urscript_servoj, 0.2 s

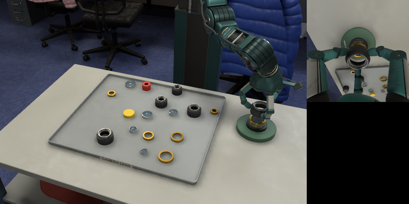R joints -34 45 56 40 -112 82, 463 336 86, 0 -1 -100, 81 -59 0, 54, tips 0 -36 145, 31 18 143, -30 17 143. Torso joints 762. Base. Camera 1368 308 755, -75 -28 -60, -34 94 -1
servoj([-0.5917, 0.7921, 0.9744, 0.7003, -1.9508, 1.4331])
rq_move(162)
set_thumb([0.000, -0.036, 0.145])
set_index([0.031, 0.018, 0.143])
set_middle([-0.030, 0.017, 0.143])
set_torso([0.762])
set_base([0.000, 0.000, 0.0000])

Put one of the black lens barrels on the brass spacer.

servoj([-0.5971, 0.8036, 0.9163, 0.6858, -1.9284, 1.3779])
rq_move(187)
set_thumb([0.000, -0.025, 0.140])
set_index([0.019, 0.011, 0.139])
set_middle([-0.020, 0.009, 0.139])
set_base([0.000, 0.000, -0.0005])
